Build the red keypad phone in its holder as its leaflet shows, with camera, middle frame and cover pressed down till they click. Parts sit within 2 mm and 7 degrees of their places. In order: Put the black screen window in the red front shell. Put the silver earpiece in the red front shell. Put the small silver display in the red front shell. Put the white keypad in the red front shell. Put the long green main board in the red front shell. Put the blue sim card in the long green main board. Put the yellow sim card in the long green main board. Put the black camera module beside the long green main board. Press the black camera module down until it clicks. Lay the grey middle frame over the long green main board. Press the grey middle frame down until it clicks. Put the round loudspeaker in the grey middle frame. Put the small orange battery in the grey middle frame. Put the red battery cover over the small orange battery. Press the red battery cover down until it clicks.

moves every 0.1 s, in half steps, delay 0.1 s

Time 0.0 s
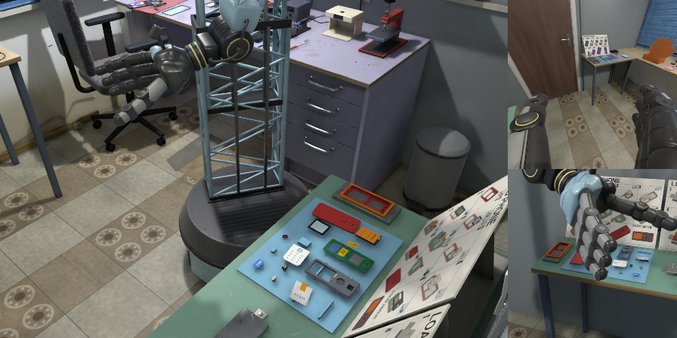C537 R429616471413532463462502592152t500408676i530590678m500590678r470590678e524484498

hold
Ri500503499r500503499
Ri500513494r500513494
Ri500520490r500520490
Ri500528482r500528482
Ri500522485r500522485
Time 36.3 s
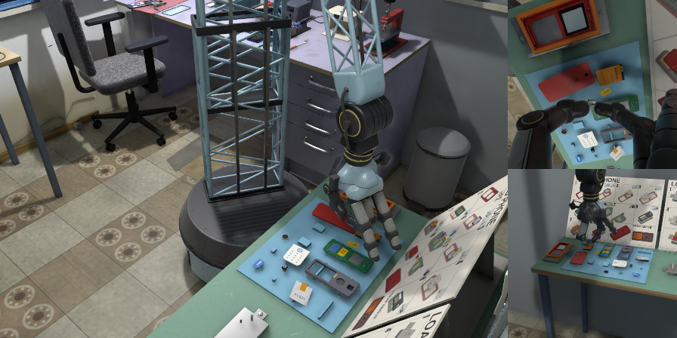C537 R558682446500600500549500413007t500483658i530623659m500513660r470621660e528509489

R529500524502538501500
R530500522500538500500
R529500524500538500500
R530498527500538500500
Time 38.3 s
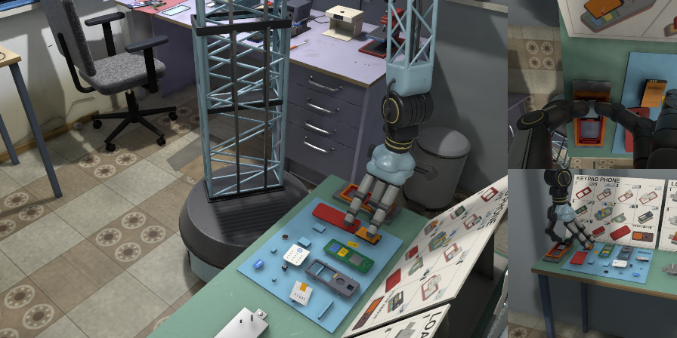C537 R584690468499600499436498423007t500483658i530623659m500513660r470621660e569512506

hold
hold
hold
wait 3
R502504501
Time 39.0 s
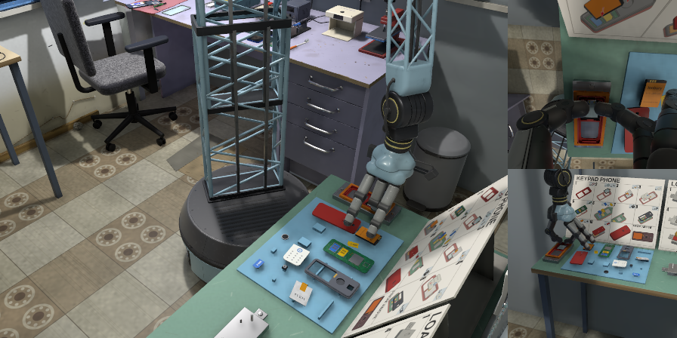C537 R584690468499600499437498423007t500483658i530623659m500513660r470621660e569512506

R503506499
R503508499
R501506498
hold
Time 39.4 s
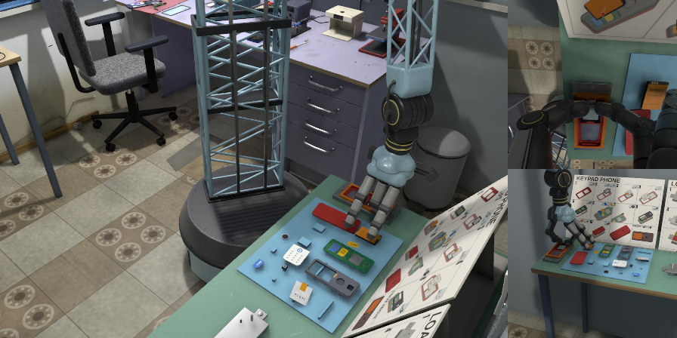C537 R585691467499600499437498423007t500483658i530623659m500513660r470621660e570514506

R501502498
hold
R503500499
R503500499
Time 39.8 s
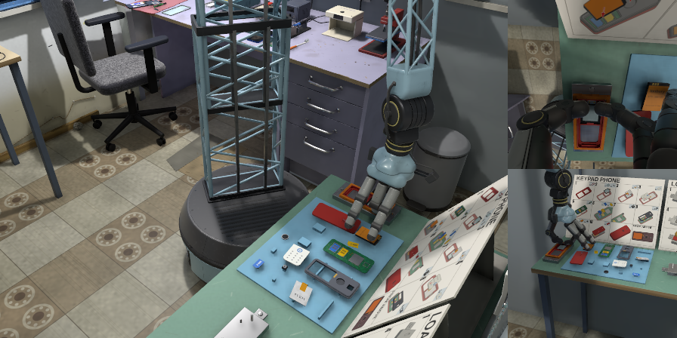C537 R585691467499600499437498423007t500483658i530623659m500513660r470621660e570514506

R500502500
hold
hold
hold
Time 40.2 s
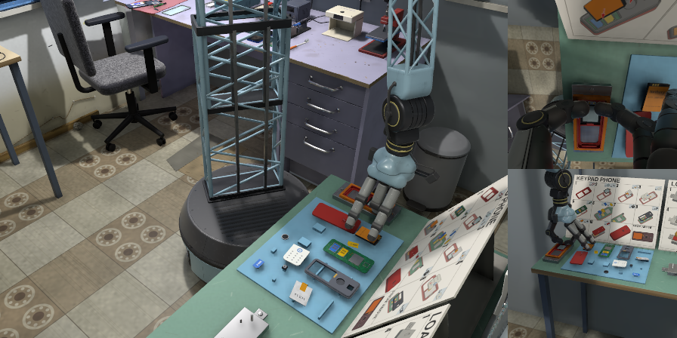C537 R585691467499600499437498423007t500483658i530623659m500513660r470621660e570514506

R500500500
R500498500
R500500500
hold
R500502500
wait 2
